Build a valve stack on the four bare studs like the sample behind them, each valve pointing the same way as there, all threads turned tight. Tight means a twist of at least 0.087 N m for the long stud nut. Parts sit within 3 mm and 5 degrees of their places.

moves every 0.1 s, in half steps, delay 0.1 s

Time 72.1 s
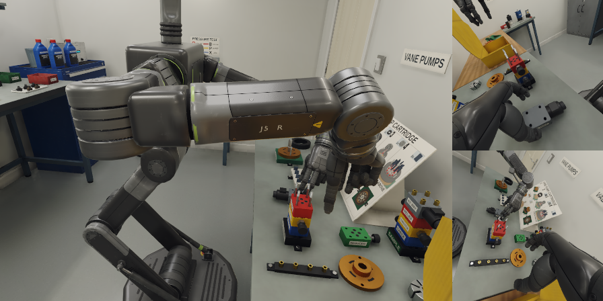C524 R559568353500600500563500578072t515503625i524590626m506591626r490541566l479539560e469525330 L571613436473596506522500598072t515497625i523410625m507409626r490460566l478461560e550559520

L488534505e496512501
L485542505t499500500i501500500m500500499
L485544505t500498500i500502500m500501499r500500499l501500499
L486538505t500499500i500501500m500501500r499500500l501500500
L491526504t500498500
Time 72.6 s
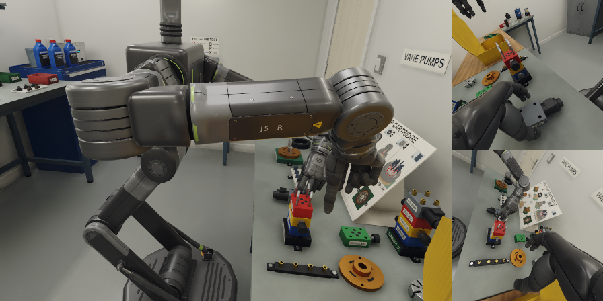C524 R559568353500600500563500578072t515503625i524590626m506591626r490541566l479539560e469525330 L568621437473596506522500598065t515493625i524414625m506413625r490460566l479461559e548563520

L495516503t500498500i500501500m500502500r500500499l500500499
Lt500499500m500501500r501500500l500501500
L498500501i500499500l500500501
Li500499500m500499500r500500501l500500501
hold
hold
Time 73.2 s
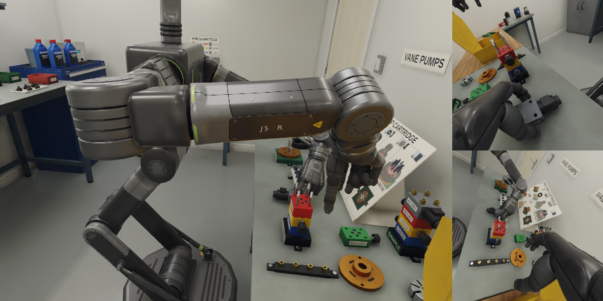C524 R559568353500600500563500578072t515503625i524590626m506591626r490541566l479539560e469525330 L568624437473596506522500598062t515492625i524415625m506414625r490460566l479461560e548564520

Lt500496500i500505500m500505500
hold
Lt500496500i500505500m500505500
Lt500496500i500505500m500505500
Lt500496500i500505500m500505500
Lt500496500i500505500m500505500
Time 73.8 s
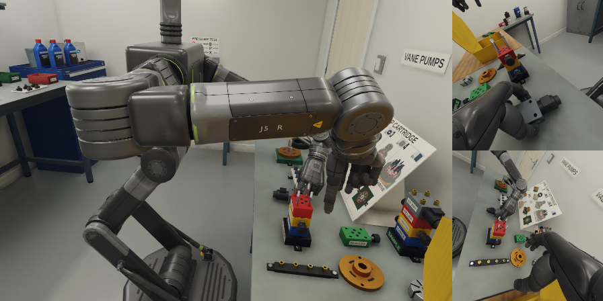C524 R559568353500600500563500578072t515503625i524590626m506591626r490541566l479539560e469525330 L568624437473596506522500598049t515486625i524423625m506423625r490460566l479461560e548564520

Lt500496500i500505500m500505500
Lt500501500i500505500m500502500
Lt500489498i500505499m500505498r500500499l500500499
Lt501477495i499510498m500510497r500500497l501500497
Lt502467491i498514496m499514495
Lt502469492r500500497l501499497
